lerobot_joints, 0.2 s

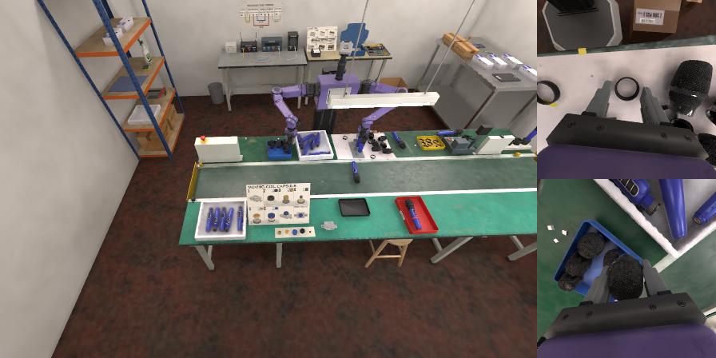R joints 134 87 39 109 -60 -99 91, 434 -447 135, 1 -1 -100, 64 77 0, 52. L joints 100 60 50 130 -73 -84 75, 310 228 23, -20 6 -98, 30 95 0, 51. Torso joints 723. Base. Camera 1938 -713 1481, -63 3 -77, 7 100 -2
{"right_j1.pos": 134.3, "right_j2.pos": 86.9, "right_j3.pos": 39.0, "right_j4.pos": 108.5, "right_j5.pos": -60.2, "right_j6.pos": -99.3, "right_j7.pos": 91.2, "right_grip.pos": 56, "left_j1.pos": 99.6, "left_j2.pos": 60.0, "left_j3.pos": 50.1, "left_j4.pos": 129.7, "left_j5.pos": -72.8, "left_j6.pos": -83.6, "left_j7.pos": 74.6, "left_grip.pos": 55, "t1.pos": 722.7, "forward.pos": 0.0, "left.pos": 0.0, "turn_left.pos": 0.0}

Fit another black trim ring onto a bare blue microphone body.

{"right_j1.pos": 133.6, "right_j2.pos": 82.4, "right_j3.pos": 38.1, "right_j4.pos": 120.7, "right_j5.pos": -61.1, "right_j6.pos": -95.5, "right_j7.pos": 104.7, "right_grip.pos": 45, "left_j1.pos": 96.4, "left_j2.pos": 60.0, "left_j3.pos": 51.2, "left_j4.pos": 128.6, "left_j5.pos": -75.2, "left_j6.pos": -82.9, "left_j7.pos": 74.3, "left_grip.pos": 39, "t1.pos": 724.5, "forward.pos": 0.0, "left.pos": 0.0, "turn_left.pos": 0.0}
